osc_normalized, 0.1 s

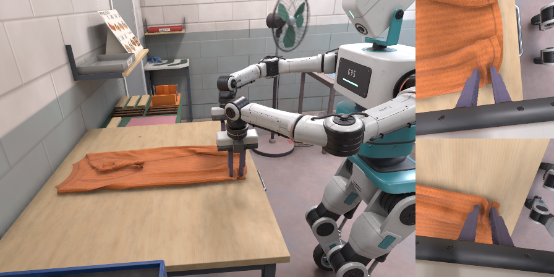R 555 -109 146, 0 18 -98, -100 0 0, 24. L 555 89 146, 0 -18 -98, -100 0 0, 24. Base. Camera 676 943 694, -3 -90 -43, -100 6 -5

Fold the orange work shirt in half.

[0.007, 0.000, 0.000, 0.005, 0.000, 0.000, 0.71, 0.007, 0.001, 0.000, 0.000, 0.000, 0.000, 0.70, 0.000, 0.000, 0.000]
